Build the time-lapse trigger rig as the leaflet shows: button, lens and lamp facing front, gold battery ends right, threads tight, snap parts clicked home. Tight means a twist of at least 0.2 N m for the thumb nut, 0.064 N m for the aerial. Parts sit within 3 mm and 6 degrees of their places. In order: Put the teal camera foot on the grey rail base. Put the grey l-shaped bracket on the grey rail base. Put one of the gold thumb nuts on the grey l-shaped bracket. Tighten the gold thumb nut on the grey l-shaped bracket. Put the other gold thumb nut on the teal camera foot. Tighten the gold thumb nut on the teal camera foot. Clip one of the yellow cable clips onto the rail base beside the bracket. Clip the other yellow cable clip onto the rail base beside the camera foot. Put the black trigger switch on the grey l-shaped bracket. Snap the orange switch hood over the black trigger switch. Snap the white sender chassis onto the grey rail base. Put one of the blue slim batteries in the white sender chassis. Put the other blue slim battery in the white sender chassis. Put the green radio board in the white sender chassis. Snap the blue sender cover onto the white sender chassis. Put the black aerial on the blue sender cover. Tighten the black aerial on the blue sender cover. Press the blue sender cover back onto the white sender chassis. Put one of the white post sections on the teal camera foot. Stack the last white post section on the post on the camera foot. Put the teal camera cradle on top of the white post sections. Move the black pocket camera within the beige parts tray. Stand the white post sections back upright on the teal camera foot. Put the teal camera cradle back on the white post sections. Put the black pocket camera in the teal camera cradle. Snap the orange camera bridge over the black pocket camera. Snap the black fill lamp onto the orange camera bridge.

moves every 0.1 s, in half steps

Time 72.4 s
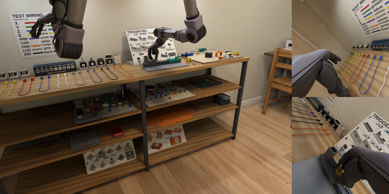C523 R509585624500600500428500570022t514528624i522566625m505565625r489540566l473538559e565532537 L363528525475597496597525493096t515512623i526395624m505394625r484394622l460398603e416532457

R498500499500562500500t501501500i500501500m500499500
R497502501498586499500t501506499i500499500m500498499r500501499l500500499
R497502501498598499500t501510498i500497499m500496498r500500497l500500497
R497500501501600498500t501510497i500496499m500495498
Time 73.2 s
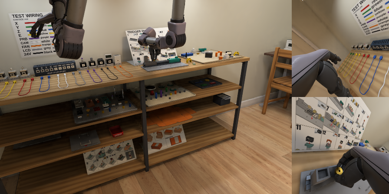C523 R509585624499600500548501588019t514530624i522564625m505564625r489540561l473538555e534538529 L363528524475597496597525493096t515512623i526395624m505394625r484394622l460398603e416532457

R498500503499602497500l500501498
R498500503499600497500r500501497l500501498
R498500503498600499500
R500500504498594499500r500501498l500501498
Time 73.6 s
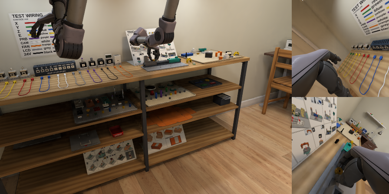C523 R509585624499600500595501533019t514530624i522564625m505564625r488541557l473539553e521533542 L363528524475597496597525493096t515512623i526395624m505394625r484394622l460398603e416532457

R500498504498560499500
R499498502498524499500
Rt503510498r500502499l500501499
hold
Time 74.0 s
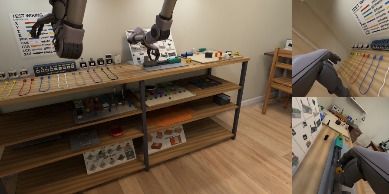C523 R509585624500600500600500506019t514530624i522564625m505564625r488542556l472540551e517530549 L363528524475597496597525493096t515512623i526395624m505394625r484394622l460398603e416532457

Rt502506499i500498500m500496499r500501500
R501498503500494500500t501502500i500499500m500499500r500499501
R499498502500486500500t500499500i500500499m500500499l500499501
R499496502500466500500i500501500m500501500r500499500
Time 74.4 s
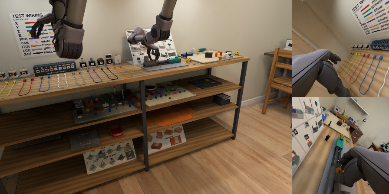C523 R509585624500600500599500511021t514529624i522565625m505565625r488542556l472540551e517530548 L363528524475597496597525493096t515512623i526395624m505394625r484394622l460398603e416532457

R499492502500444500500t500499500i500501500
R498494499502416501500i500501500m500500499
R499500497502396501500t500497499i500503500m500502499
R503502495500384500500t500496499i500503500m500504499
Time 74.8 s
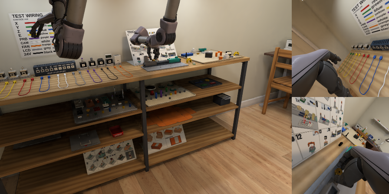C523 R508584625500600500578500563024t514528624i522567625m505567625r488542556l472539551e526536535 L363528524475597496597525493096t515512623i526395624m505394625r484394622l460398603e416532457

R502500497500384500500i500502500m500504500
R501500498502382501500t500497500i500501500r500499504l500499503
R503500499501382503500r500498506l500499504
R504500498501384503500t501499501i500501501r500498506l500498505
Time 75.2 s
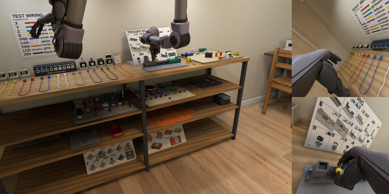C523 R509584624501600499502501600031t514524624i522569625m505570625r489540560l473539554e545538527 L363528524475597496597525493096t515512623i526395624m505394625r484394622l460398603e416532457

R503502499501382503500t501499501r500500506l500499505
R503506499501384503500i500501500
R503506499501388503500
R503502499500430504500r500500501l500500501
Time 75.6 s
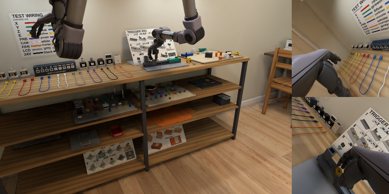C523 R509585624502600501427500569032t515523625i523570625m505571625r489540565l473538559e565533536 L363528525475597496597525493096t515512623i526395624m505394625r484394622l460398603e416532457

R500500500498472503500
hold
hold
R502500501499504502500t500503500i500499500m500499501
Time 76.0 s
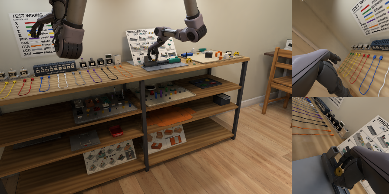C523 R509585624500600500419500559033t515523625i523570625m505571625r489540566l473537559e567531539 L363528524475597496597525493096t515512623i526395624m505394625r484394622l460398603e416532457

R500500500499508502500t500506500i500496500m500496501
R499502497500512500500m500495500
R499502497500516500500t500505500i500496500m500494500
R498500499500524500500t500501500m500498500
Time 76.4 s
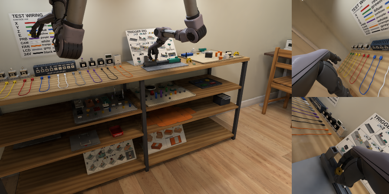C523 R509585624500600500425500566023t515528625i522566625m505566625r489540566l473537559e566532538 L363528524475597496597525493096t515512623i526395624m505394625r484394622l460398603e416532457

R499500502500536500500t500504499m500499499
R499500502498562499500t501508497i500498499m500497498r500500497l500500498
R497500501498588499500t501511497i500496499m500496498
R496500500501598498500r500500497l500500497
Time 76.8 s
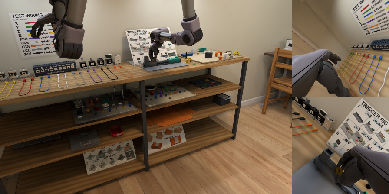C523 R509585624500600499459501591020t514530624i522565625m505565625r489540563l473537558e557536530 L363528524475597496597525493096t515512623i526395624m505394625r484394622l460398603e416532457

R496500502501600498500i500495499m500495499r500500497
R496500502501600498500t503510498l500500498
R496500502501600498500r500500497l500500498
R496500502501602498500r500501497l500500498
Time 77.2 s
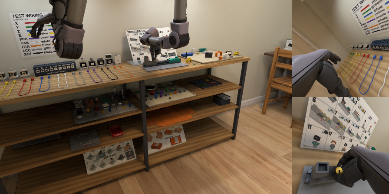C523 R509585624499600500531501595019t514530624i522565625m505564625r489540560l473537555e539538527 L363528524475597496597525493096t515512623i526395624m505394625r484394622l460398603e416532457

R498500503499600497500
R498500503499600497500r500501498l500501498
R498500503499602497500
R498500503498602499500r500501498l500501498
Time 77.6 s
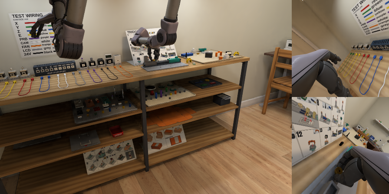C523 R509585624500600500587500549019t515530624i522565625m505564625r488541557l473538553e523535538 L363528524475597496597525493096t515512623i526395624m505394625r484394622l460398603e416532457

R500500504498594499500
R500500504498560499500
Rr500501500l500501499
hold
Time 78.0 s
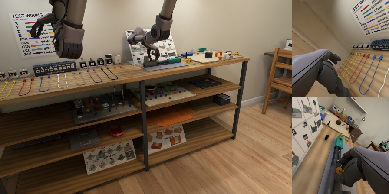C523 R509585624500600500600500506019t514531624i522565625m505564625r488542556l473539551e517530549 L363528524475597496597525493096t515512623i526395624m505394625r484394622l460398603e416532457

hold
R499498502500494500500t502507498i500496499m500496498
R499498502500486500500t501502500i500499500m500499500
R499496502500468500500t500499500i500501500m500501500
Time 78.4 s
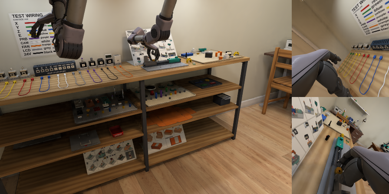C523 R509585624500600500599500511019t515530624i522565625m505564625r488543556l472540551e517530548 L363528524475597496597525493096t515512623i526395624m505394625r484394622l460398603e416532457

R499492502500446500500
R500494500500424500500t500499500i500501500m500501500
R500498500500408500500i500501500
R500500496500398500500t500497500i500503500m500503500
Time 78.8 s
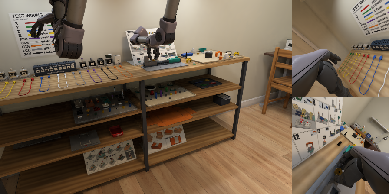C523 R508584625500600500581500559023t514529624i522566625m505566626r488543556l472540551e525535536 L363528525475597496597525493096t515512623i526395624m505394625r484394622l460398603e416532457

R502500497502398501500t500494500i500505500m500505500r500499503l500499503
R501500498502398501500i500503500r500499505l500499504
R501500498501400503500m500502500r500499505l500499505
R501502498501398503500r500499505l500499505
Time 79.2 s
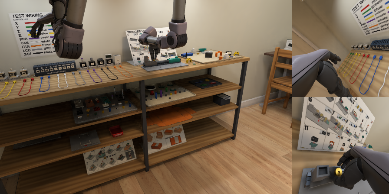C523 R508584624501600500520500598033t514523624i523570625m505571626r488542561l473538555e540538527 L363528524475597496597525493096t515512623i526395624m505394625r484394622l460398603e416532457

R504504498499398502500r500499504l500499504
R503506499499398502500t501500500r500499504
R503506499501404503500
R503504499501438503500l500500501
